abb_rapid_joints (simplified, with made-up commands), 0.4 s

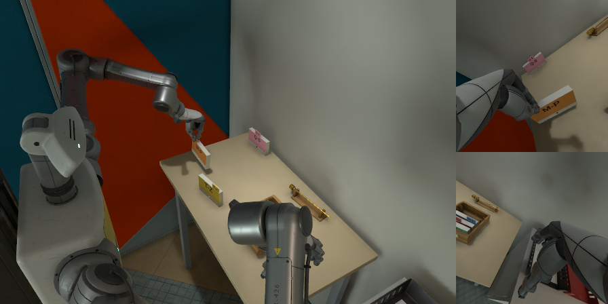R joints 56 80 -17 123 -100 97 -129, 491 -287 290, 0 0 -100, 100 0 0, 104, tips 9 -10 133, 25 112 135, 7 113 135, -11 113 131. L joints 72 106 -79 118 -107 48 -130, 515 439 138, 1 1 -100, -99 -15 -1, 0, tips 17 -43 134, 18 -55 136, 7 -47 69, -11 -45 61. Torso joints 615. Base. Camera 176 -664 995, 31 71 -63, 92 -39 1
T_ROB_R: MoveAbsJ [56.1,79.9,-17.0,122.8,-100.0,97.2,-129.1], v10, fine, tool0;
T_ROB_R: g_MoveTo 103.7;
T_ROB_R: Set_thumb [8.8,-9.9,133.1];
T_ROB_R: Set_index [24.9,112.2,134.9];
T_ROB_R: Set_middle [6.5,112.7,135.4];
T_ROB_R: Set_ring [-11.4,113.1,131.4];
T_ROB_L: MoveAbsJ [72.3,105.9,-78.6,117.9,-107.0,48.1,-130.3], v10, fine, tool0;
T_ROB_L: g_MoveTo 0.0;
T_ROB_L: Set_thumb [17.2,-42.6,134.2];
T_ROB_L: Set_index [18.0,-55.0,135.5];
T_ROB_L: Set_middle [6.9,-47.1,69.4];
T_ROB_L: Set_ring [-11.2,-45.3,61.2];
Set_torso [614.6];
Set_base [0.0,0.0,0.0];

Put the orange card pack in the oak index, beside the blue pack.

T_ROB_R: MoveAbsJ [56.2,79.9,-17.0,122.6,-100.0,97.3,-129.2], v10, fine, tool0;
T_ROB_L: MoveAbsJ [85.7,101.6,-76.9,119.6,-102.9,62.2,-126.9], v300, fine, tool0;
T_ROB_L: Set_thumb [21.2,-76.1,117.4];
T_ROB_L: Set_index [25.1,-22.2,117.3];
T_ROB_L: Set_middle [6.9,-47.5,68.3];
T_ROB_L: Set_ring [-11.2,-46.3,60.3];
Set_torso [613.5];
Set_base [0.0,-0.1,0.0];
